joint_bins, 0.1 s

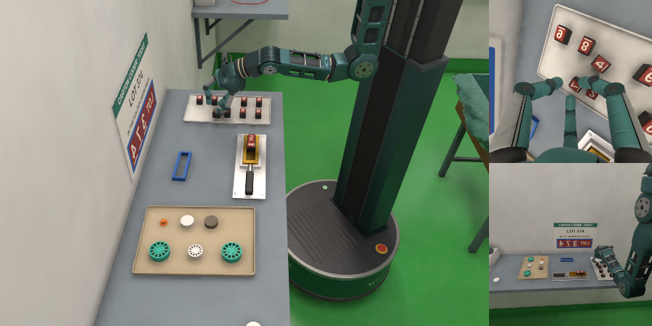R joints 24 -7 108 -23 -38 -155, 439 -208 52, 34 -28 -90, -70 57 -44, 30, tips 0 -23 153, 20 12 153, -20 11 152. Torso joints 761. Base. Camera 886 803 857, -34 -63 -70, -88 48 0

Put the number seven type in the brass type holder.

128 128 124 126 132 131 51 128 128 128 128 128 128 128 128 128 128 128 128 128
